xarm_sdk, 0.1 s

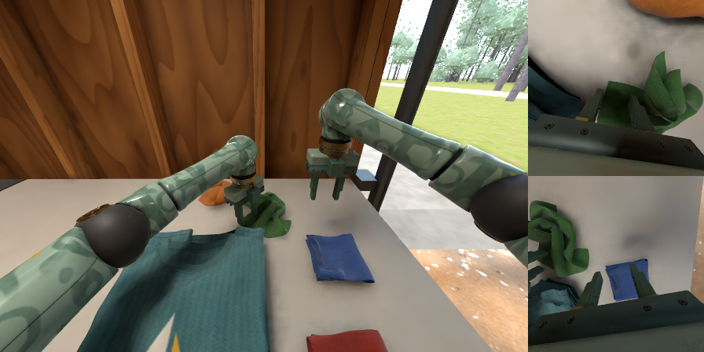R 648 -160 945, 1 1 -100, 0 -100 -1, 49. L 681 49 845, 3 -3 -100, 74 -67 5, 46. Base. Head 0 29. Camera 240 0 1225, 88 0 -48, 0 -100 0
right.set_servo_cartesian([648.5, -160.2, 945.3, -179.6, -0.5, 0.0])
right.set_gripper_position(382)
left.set_servo_cartesian([680.7, 49.4, 844.6, 177.2, 0.2, 48.1])
left.set_gripper_position(355)
base.move(0.0, 0.0, 0.0)
head.move(0.0, 28.7)

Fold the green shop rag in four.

right.set_servo_cartesian([648.8, -160.2, 944.8, -179.6, -0.5, 0.0])
left.set_servo_cartesian([681.4, 49.4, 832.8, 177.1, 0.1, 48.2])
